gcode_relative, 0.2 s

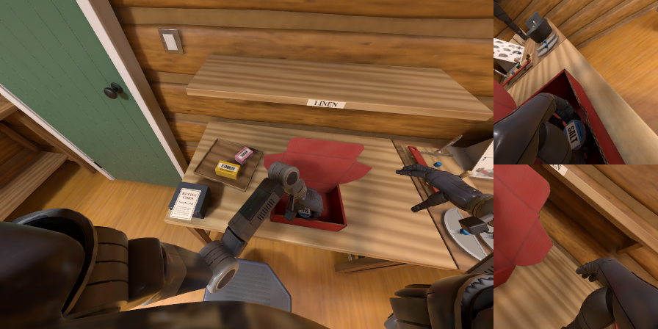R 416 -454 180, 33 11 -94, 91 22 35, 96, tips 15 -12 123, 21 106 124, 4 106 125, -13 107 122, -28 104 102. L 357 -171 36, -1 0 -100, 3 100 0, 40, tips 15 -19 124, 21 -74 125, 4 -75 126, -12 -69 122, -28 -71 109. Base. Head 8 53. Camera 106 8 636, 59 8 -80, 14 -99 0

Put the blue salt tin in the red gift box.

T2 G91 G1 X-0.3 Y-0.4 Z-3.4 A0.0 B0.0 C0.0 S25.9
T2 M100 (thumb) -1.0 9.0 3.0
T2 M100 (index) 0.8 -4.5 1.5
T2 M100 (middle) 0.0 -3.4 1.1
